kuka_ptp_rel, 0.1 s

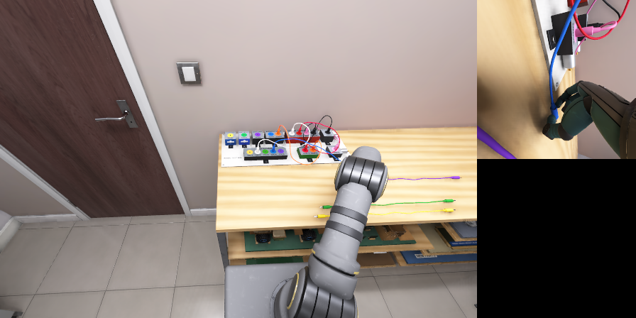R joints 28 57 -15 70 15 4 -52, 557 -422 3, -6 -61 -79, 99 -10 0, 9, tips 14 22 91, 15 51 92, 5 37 62. Torso joints 548. Base. Camera 20 155 645, 68 -3 -73, -4 -100 0

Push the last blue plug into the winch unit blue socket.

PTP_REL {A1 0.06, A2 -0.03, A3 0.06, A4 0.07, A5 -0.03, A6 -0.04, A7 -0.03}
GRIP(3.7)
SET_thumb({thumb_x 0.2, thumb_y 1.3, thumb_z 0.0})
SET_index({index_x 0.3, index_y -1.5, index_z 0.0})
